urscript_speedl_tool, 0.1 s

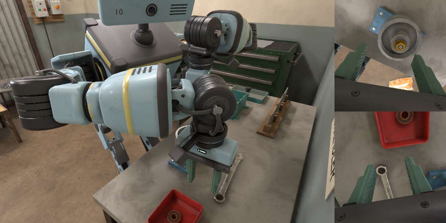R 76 361 307, 0 100 -1, -85 1 52, 45. L 85 283 517, 0 100 1, -37 0 -93, 70. Base. Camera 1323, -1 50 86, 100 1 0

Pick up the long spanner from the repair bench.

speedl(in_tool([-0.088, -0.027, -0.004, 0.00, 0.00, 0.00]), a=5) # right
rq_move(151) # right
speedl(in_tool([0.027, -0.037, -0.001, 0.01, 0.08, -1.54]), a=5) # left
rq_move(92) # left
set_base([0.000, 0.000, 0.00])
